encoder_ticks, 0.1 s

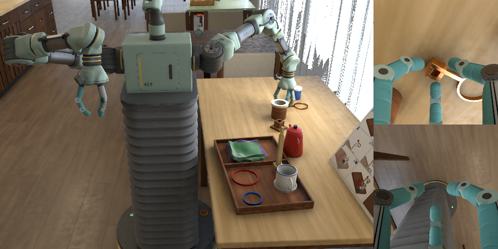R joints 116 45 -85 122 -117 119 -7, 423 -190 340, 25 0 -97, -70 -70 -18, 38, tips 0 -27 147, 23 13 146, -23 13 147. L joints 63 138 -146 80 -39 39 33, -266 639 24, -1 0 -100, -84 54 1, 40, tips 0 29 146, 24 -14 146, -25 -14 146. Torso joints 360. Base. Camera 1552 88 883, -88 1 -47, 3 100 -2
3365,2561,1084,3435,720,3406,1973,38,0,-27,147,23,13,146,-23,13,147,2769,3617,390,2957,1605,2486,2420,40,0,29,146,24,-14,146,-25,-14,146,360,0,0,2048

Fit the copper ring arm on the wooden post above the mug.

3365,2561,1083,3435,720,3406,1973,38,0,-27,147,23,13,147,-24,14,147,2773,3615,386,2956,1605,2482,2422,44,0,30,147,26,-15,147,-26,-15,146,360,0,0,2048
